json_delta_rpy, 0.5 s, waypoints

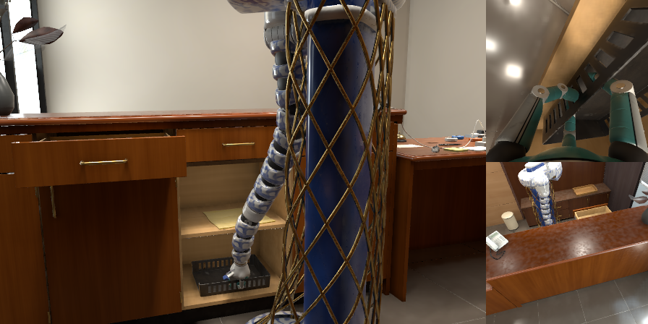R 447 -428 140, 20 -23 -95, 66 -68 30, 42, tips 0 11 128, 29 24 147, -28 25 147. Camera -393 1058 1012, 47 -87 -16, -88 -48 -1

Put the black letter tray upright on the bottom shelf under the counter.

{"arm": {"position": {"x": 2.2, "y": -1.3, "z": -3.8}, "rotation": {"roll": -0.5, "pitch": -0.6, "yaw": 0.1}, "thumb": {"thumb_x": 0.0, "thumb_y": 12.0, "thumb_z": -12.8}, "index": {"index_x": -0.4, "index_y": -10.1, "index_z": -0.6}, "middle": {"middle_x": -0.6, "middle_y": -9.3, "middle_z": 0.2}}}
